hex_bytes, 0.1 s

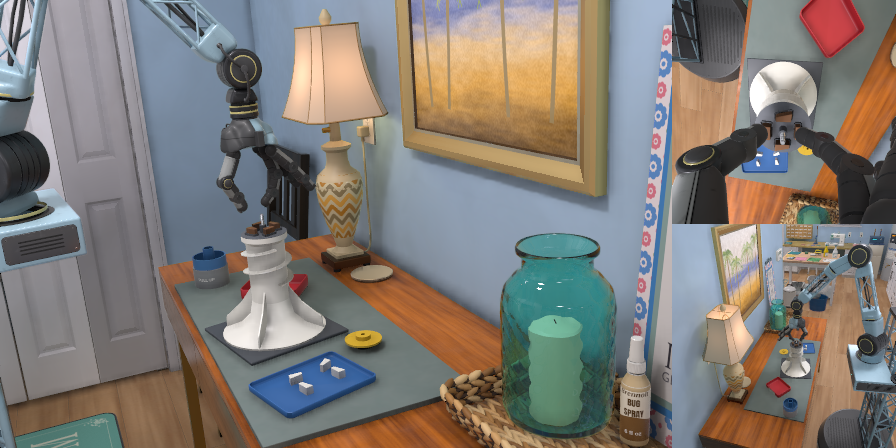R -205 338 1487, 0 100 0, 83 0 55, 33, tips 0 -32 175, 30 123 158, 0 24 177, -30 123 158. Camera 1414, -2 26 96, 100 8 0

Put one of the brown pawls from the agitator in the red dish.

800800800800800800C34800800800800800800800800800800800800
